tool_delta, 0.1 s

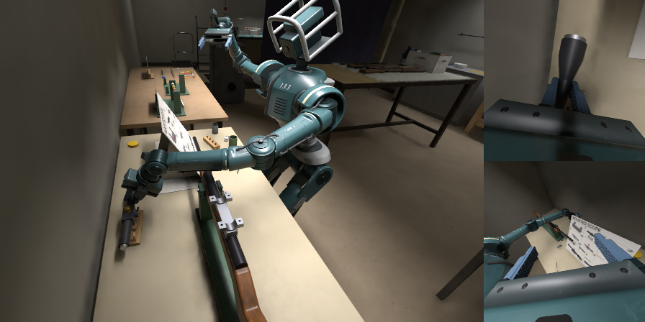R -114 158 1125, -16 36 -92, -98 8 21, 110. L -335 569 595, -56 82 11, 82 53 22, 25. Base. Camera 629, 4 55 83, 100 -7 0

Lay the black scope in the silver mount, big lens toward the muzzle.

R500500500 L502494491500500500475 B500500500
